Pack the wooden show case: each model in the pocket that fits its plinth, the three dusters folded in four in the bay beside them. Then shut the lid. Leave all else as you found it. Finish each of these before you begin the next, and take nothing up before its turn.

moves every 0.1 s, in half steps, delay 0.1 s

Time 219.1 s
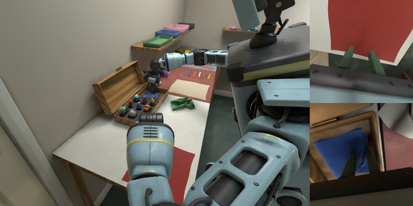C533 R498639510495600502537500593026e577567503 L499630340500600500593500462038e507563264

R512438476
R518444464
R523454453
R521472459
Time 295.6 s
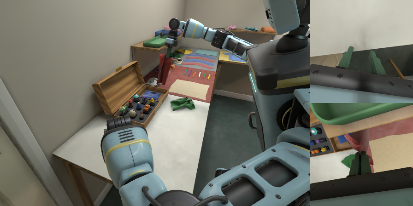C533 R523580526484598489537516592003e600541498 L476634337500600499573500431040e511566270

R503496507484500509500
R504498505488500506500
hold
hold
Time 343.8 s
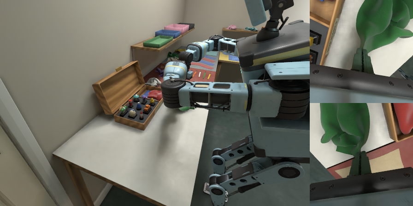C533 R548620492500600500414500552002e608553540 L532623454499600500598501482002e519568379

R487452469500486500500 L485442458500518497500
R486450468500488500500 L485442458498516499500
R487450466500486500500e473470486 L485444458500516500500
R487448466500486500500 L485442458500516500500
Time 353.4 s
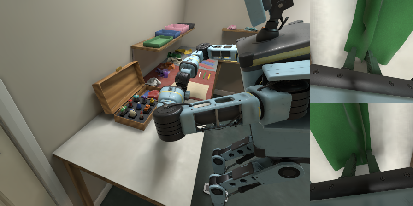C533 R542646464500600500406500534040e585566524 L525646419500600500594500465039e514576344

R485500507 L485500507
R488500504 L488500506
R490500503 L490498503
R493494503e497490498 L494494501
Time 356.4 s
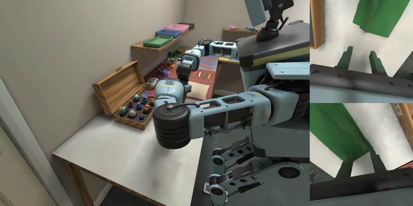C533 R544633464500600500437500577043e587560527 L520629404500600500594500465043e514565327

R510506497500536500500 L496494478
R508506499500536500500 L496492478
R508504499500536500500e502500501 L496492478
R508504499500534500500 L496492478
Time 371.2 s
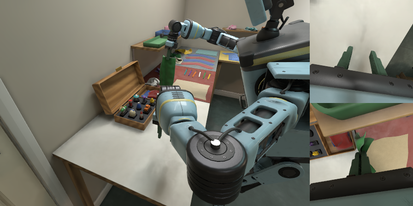C533 R523582526487599505537500593003e605543538 L515622370500600500594500465043e528559295

hold
hold
hold
hold
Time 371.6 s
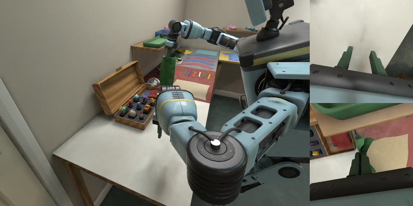C533 R523582526487599505537500593003e605543538 L515622370500600500594500465043e528559295

hold
R500508497504502498500
R498518496511502495500
R497528493517502493500
R494534491521504490500
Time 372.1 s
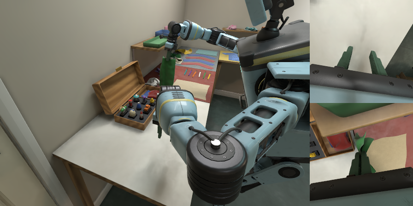C533 R523585525490599512538492592003e603544537 L515622370500600500594500465043e528559295

R491534489524504490500
R488528489524504490500
R485520490524504490500e460492474
R482514490524504490500
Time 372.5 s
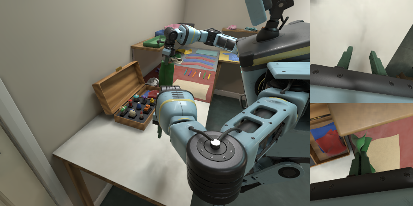C533 R521591523498595530540474588003e595544532 L515622370500600500594500465043e528559295

R481508489524504490500
R478506487524502490500
R473504486521502490500
R470504487516502491500
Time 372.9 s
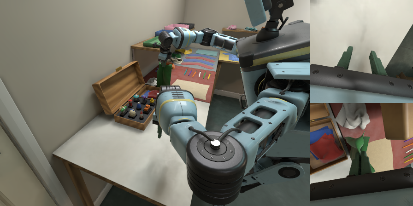C533 R516593520505589546539456581003e585543524 L515622370500600500594500465043e528559295

R467504484507502493500
R465504480505500493500
R464504475500500497500
R465502470493500500500
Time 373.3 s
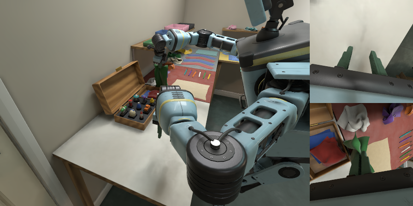C533 R509593516510587549538451579003e576544515 L515622370500600500594500465043e528559295

R467502467489498502500
R470504462485498504500
R474508460482498505500e488502482
R476512461481498506500
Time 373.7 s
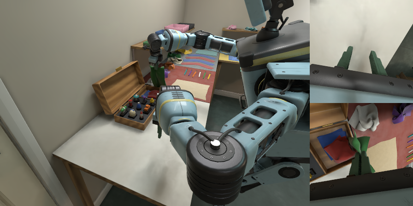C533 R502595508508592539538461584003e572545510 L515622370500600500594500465043e528559295

R477514460481498506500
R481520460481498506500
R481520460481498506500
R481524460480498508500
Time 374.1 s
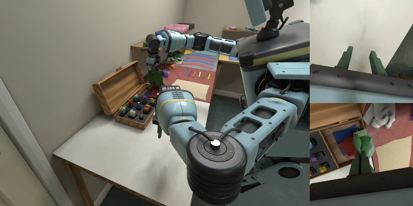C533 R498598500503597526538475589003e570548508 L515622370500600500594500465043e528559295

R484526464483498507500
R486530468483500507500
R486534471483500507500
R488536475484500506500
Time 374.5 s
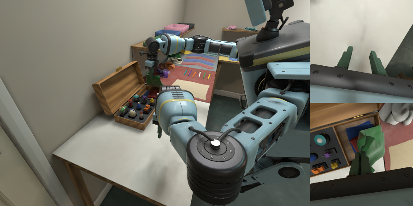C533 R495605492498599513538489592003e570553507 L515622370500600500594500465043e528559295

R492532477487498505500
R492528480488498506500
R495522487491500506500e501508506
R497516490493500503500
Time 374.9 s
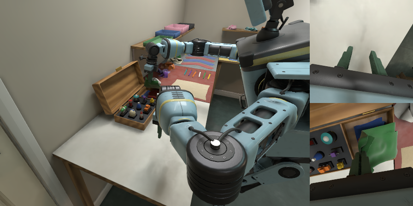C533 R493611488494600504538498593003e571557508 L515622370500600500594500465043e528559295

hold
R500502497
hold
hold
hold
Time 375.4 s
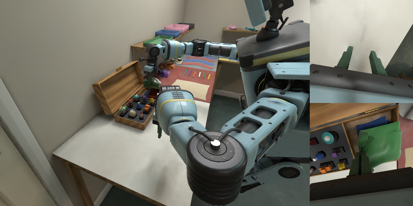C533 R493612487494600503538500593003e571557508 L515622370500600500594500465043e528559295

R498500496
R494500491499500502500
R493500485497500500500
R493500483497500500500
R491502481
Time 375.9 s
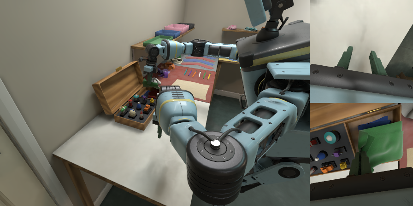C533 R492612485493600502538501593003e570557506 L515622370500600500594500465043e528559295

R489502480499500502500
R491500481497498500500
R493500485497500500500
R495500489499500502500
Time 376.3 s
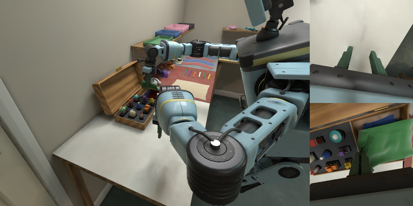C533 R490612481493600500537503593003e568558503 L515622370500600500594500465043e528559295

R496500492
hold
hold
hold
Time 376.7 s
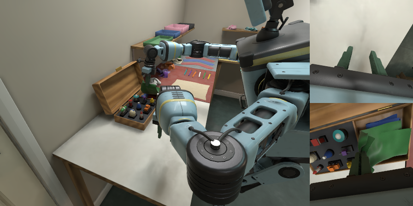C533 R489612480492600500537503593003e568558503 L515622370500600500594500465043e528559295

hold
R500500500
hold
R498500496497500500500
R496498492
R496498488
R496496485
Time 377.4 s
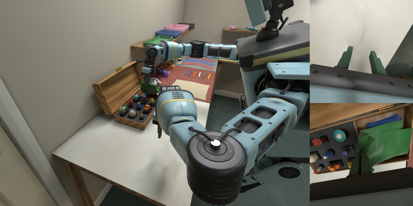C533 R489612479492600499537504593003e567558502 L515622370500600500594500465043e528559295

R493496485499500502500
R494498488497500500500
R497500490
R497500493
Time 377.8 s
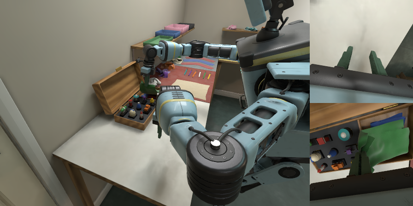C533 R487612476492600497537505593003e566558500 L515622370500600500594500465043e528559295

hold
hold
hold
hold
R504504505
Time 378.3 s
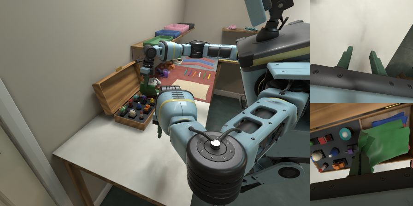C533 R487612475492600497537505593003e566558500 L515622370500600500594500465043e528559295

R508510510503500500500
R512518518506500499500
R513522524506500499500
R514524525504500498500
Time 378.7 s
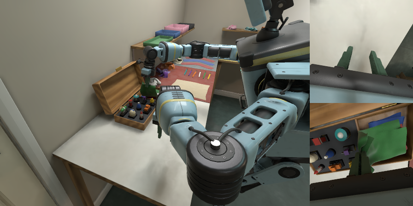C533 R489615479492600500537503593003e567559502 L515622370500600500594500465043e528559295

R514522525504500498500
R515518528504500498500
R517514529504500501500
R517512531504502501500e516498526
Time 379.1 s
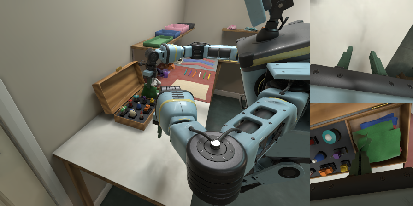C533 R492619485493600503537499593003e570561507 L515622370500600500594500465043e528559295

R517510531
R515508530503500500500
R517512531
R517512529503500500500
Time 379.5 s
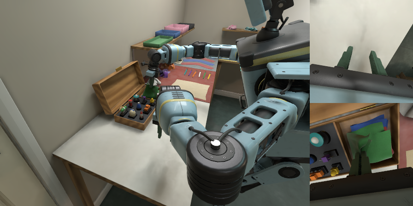C533 R496621491493600506538497593003e574561512 L515622370500600500594500465043e528559295

R517512531
R517512529
R515514530503500500500
R514514529
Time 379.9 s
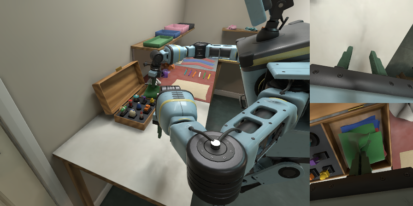C533 R499624498493600507538496592003e577563516 L515622370500600500594500465043e528559295

R514514529
R515516528
R513522524501500498500
R509528516e507506505
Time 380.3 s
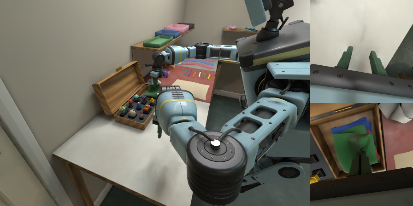C533 R502627504494599508538495593003e580564519 L515622370500600500594500465043e528559295

R505532511e503508502
R502530504e503510500 Le500492500
R502528501
R498518499
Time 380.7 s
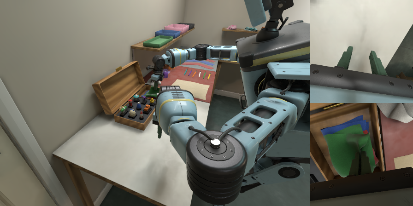C533 R503634505494599508538495593003e581566519 L515622370500600500594500465043e528558295

R500516500
hold
R500502500
hold
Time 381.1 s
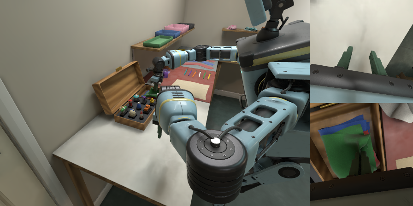C533 R503636505494599508538495593003e581567519 L515622370500600500594500465043e528558295

hold
R500498503500500500514
R503496507500500500526
R503494510
R503492510500502500517
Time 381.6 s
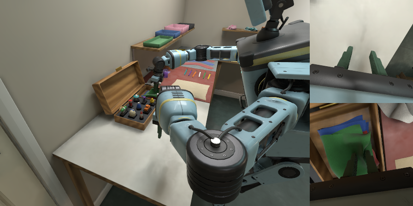C533 R503635506494599508538495592029e581567519 L515622370500600500594500465043e528558295

R504492508
R503492507500500500504
R502488504
R500480503500500500503
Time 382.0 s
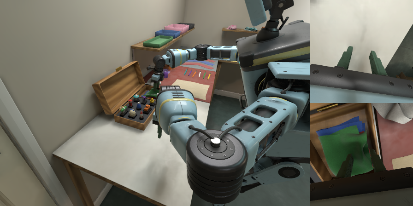C533 R504633507494599508538495592043e582566521 L515622370500600500594500465043e528558295

R502472501
R504466501500500500503
R503460500500500503500
R501454496501500506504
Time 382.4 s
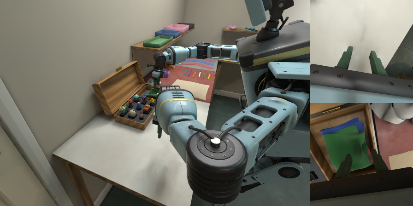C533 R504626508493599508538495592049e583563522 L515622370500600500594500465043e528558295

R499450487500500507500
R497446481500500507504
R496446475500498510500e503470507
R493448471500498510503
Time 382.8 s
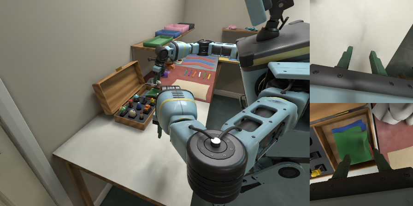C533 R504615504487599509538497592057e585558525 L515622370500600500594500465043e528558295

R493454471499500509500
R491464474497500508500
R494474481498500506500
R498484486
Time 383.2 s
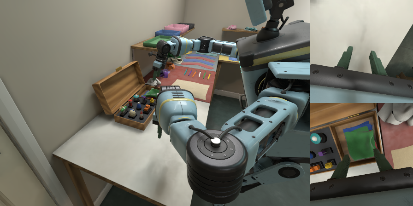C533 R502607499481598508538500592060e585555525 L515622370500600500594500465043e528558295

hold
R500498497
hold
hold
R499510504502500497495
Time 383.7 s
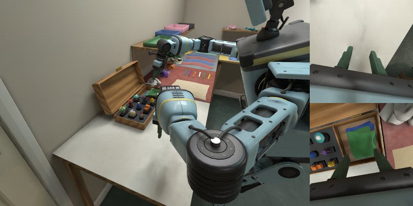C533 R502606498481598508538500592060e584554524 L515622370500600500594500465043e528558295

R500520510505500493500
R504532515507500490495
R503538519508500489500
R504542522508502486495
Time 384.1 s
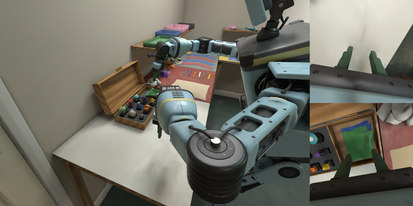C533 R503612501487598512538494592050e582556522 L515622370500600500594500465043e528558295

R504544522508502486500
R503544519507500490495
R504544515505500493500
R504542512502500497495e500512497
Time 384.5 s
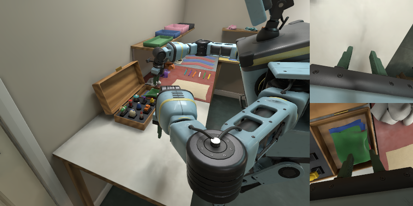C533 R504621505495599517538486592040e580560520 L515622370500600500594500465043e528558295

R501538513
R500530510499500502495
R501528508
R503526510502500501495
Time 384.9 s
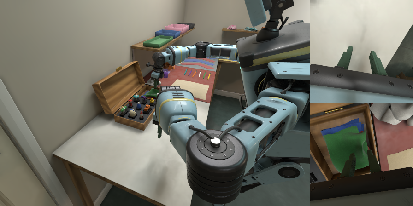C533 R504628507495599516538487592030e580563520 L515622370500600500594500465043e528558295

R503524510
R505522511500500500495
R505520511
R505520511500500500495
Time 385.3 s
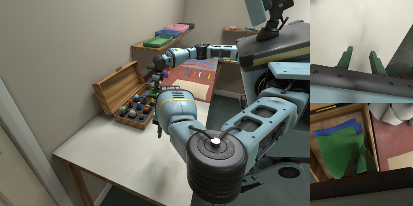C533 R505633509495598517538486592020e581566520 L515622370500600500594500465043e528558295

R504518508
R503516507500500500496
R500512503
R500506500500500500497
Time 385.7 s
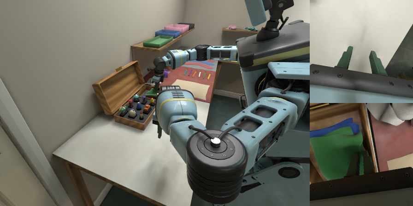C533 R505637511495598517538486592011e582567520 L515622370500600500594500465043e528558295

hold
R500494500500500500497
R500486500
R500472500
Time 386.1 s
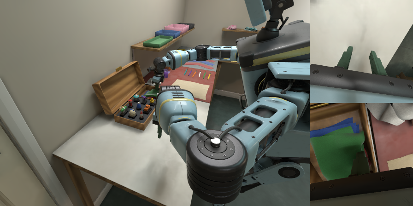C533 R505635510495598517538486592000e582567520 L515622370500600500594500465043e528558295

R500464497
R497456493
R495450489e494470501
R493448485
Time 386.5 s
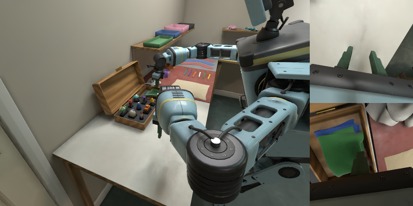C533 R505626509495598517538486592000e582562521 L515622370500600500594500465043e528558295

R494454484
R494464484
R496476488
R497488493
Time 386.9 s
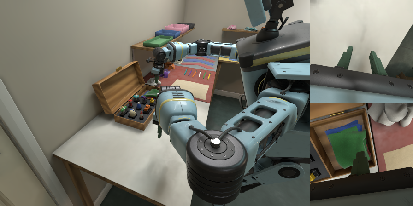C533 R504618506495598517538486592000e580558520 L515622370500600500594500465043e528558295

hold
hold
hold
R494488491500500503509
R489472480500500507518
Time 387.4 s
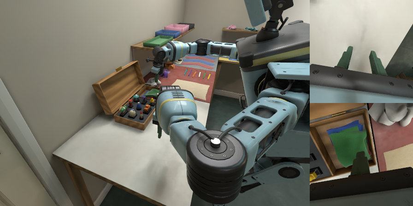C533 R503617505495598517538486592000e580558520 L515622370500600500594500465043e528558295

R483454469499500512500
R479446461498500513514
R475440456498498513500
R475440456498498513510e488468486
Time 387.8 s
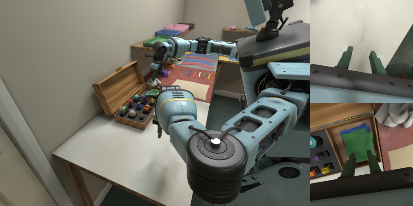C533 R499606497485598516539491592029e579554519 L515622370500600500594500465043e528558295

R474440457498500513500
R469440457500500514510
R467444457501498516500
R464442458501498516511
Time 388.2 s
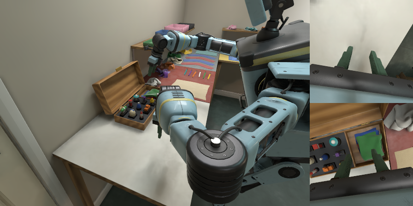C533 R493593488475596516539495592049e575548515 L515622370500600500594500465043e528558295

R460444460503500517500
R457444460503500517509
R455446459503498517500
R456446462503498517507e480468462
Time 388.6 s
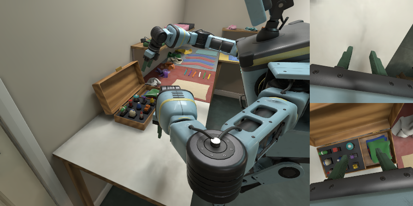C533 R484581479463591517538498592069e571543507 L515622370500600500594500465043e528558295

R461452465502498514500
R466456471502498514504
R476472478503500510500
R483478486503500507500
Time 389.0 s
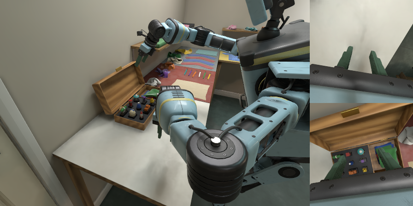C533 R477572473455587519538500593080e568538500 L515622370500600500594500465043e528558295

R491488491
hold
hold
hold
B504500500
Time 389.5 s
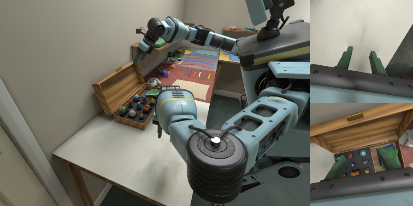C533 R476571472454587519538500593080e567537499 L515622370500600500594500465043e528558295

B517500500
B533500500
B544500500
R488508504498500499500 B546500500
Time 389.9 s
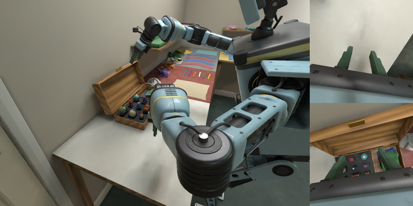C533 R465570476454587519537500593080e556537504 L504622374499600500594500465043e517558299

R497502500 B538500500
B522500500
hold
hold
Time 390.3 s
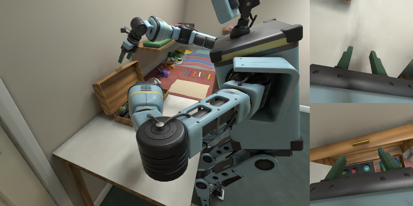C533 R453571480454587518537500593080e546537508 L493622379500600500594500465043e507558303

hold
hold
hold
hold
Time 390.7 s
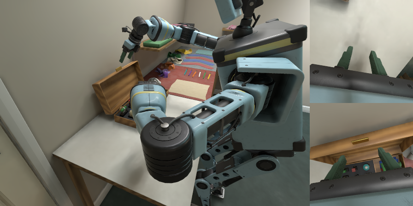C533 R455571480454587518537500593080e547537508 L494622378500600500594500465043e508558303

hold
hold
hold
hold
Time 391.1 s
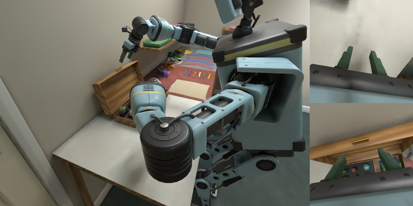C533 R455571480454587519537500593080e547537508 L494622378500600500594500465043e508558303

R494506501
R489512505
R483520507
R477524508
